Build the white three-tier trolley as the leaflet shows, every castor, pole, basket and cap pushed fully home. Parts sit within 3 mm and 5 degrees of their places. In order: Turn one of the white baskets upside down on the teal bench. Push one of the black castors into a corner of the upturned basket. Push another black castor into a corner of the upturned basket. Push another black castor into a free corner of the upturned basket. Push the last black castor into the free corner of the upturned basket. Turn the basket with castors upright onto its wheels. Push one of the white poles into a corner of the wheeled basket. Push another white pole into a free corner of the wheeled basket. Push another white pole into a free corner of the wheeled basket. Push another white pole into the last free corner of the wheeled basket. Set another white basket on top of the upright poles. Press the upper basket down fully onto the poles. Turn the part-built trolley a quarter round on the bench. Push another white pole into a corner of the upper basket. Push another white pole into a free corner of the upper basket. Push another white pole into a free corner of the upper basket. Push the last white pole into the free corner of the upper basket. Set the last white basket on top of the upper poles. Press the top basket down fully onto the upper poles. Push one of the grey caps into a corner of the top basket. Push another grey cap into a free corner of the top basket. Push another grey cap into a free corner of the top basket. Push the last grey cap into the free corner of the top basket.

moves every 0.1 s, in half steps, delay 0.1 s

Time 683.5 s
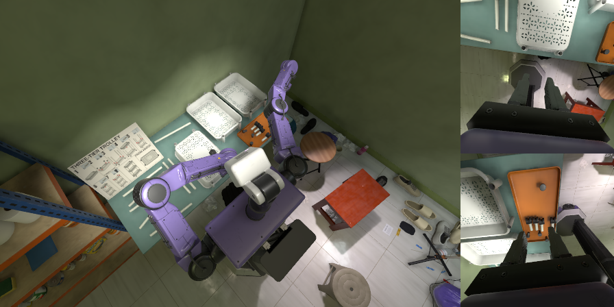C564 R565756470483597481575500434044e547692401 L487747345489599511576501565033e435652293

R462548478509500494520
R443570470517502490500
R431586466522502486500
R421594459524502483500
R419596455523502482500
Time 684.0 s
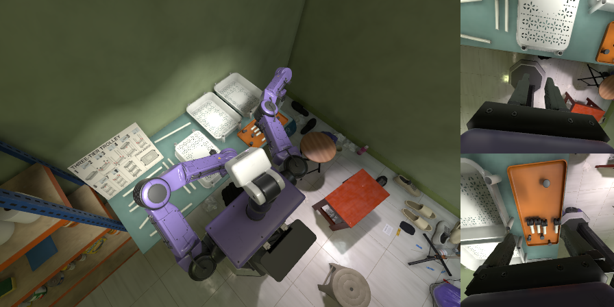C564 R558765466486598488575502433094e533693397 L487747345489599511576501565033e435652293

R416594453517500483500
R416592453513500485500
R417586454508500489500
R423580456504500491500
R433570463
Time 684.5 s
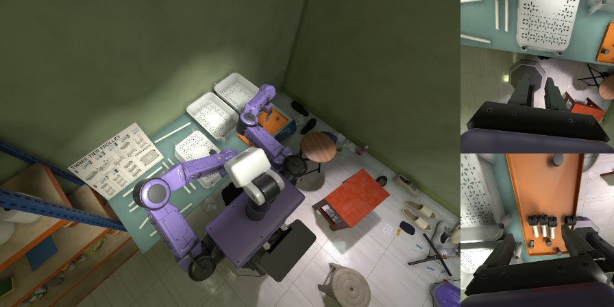C564 R542782458496600499574502433094e512700386 L487747345489599511576501565033e435652293

R448556470501500496500
R463542479
R476528485
hold
R492508497
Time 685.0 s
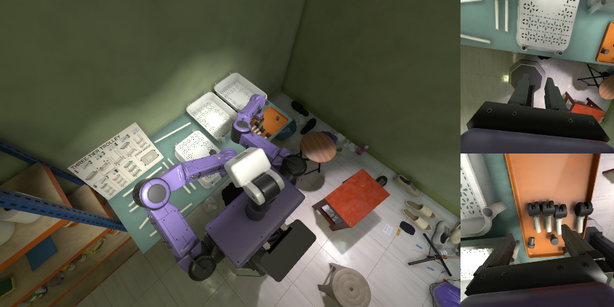C564 R533793452500600500574500433094e506705379 L487747345489599511576501565033e435652293

hold
hold
hold
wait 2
R505496503500500500460
R513494509497500500460
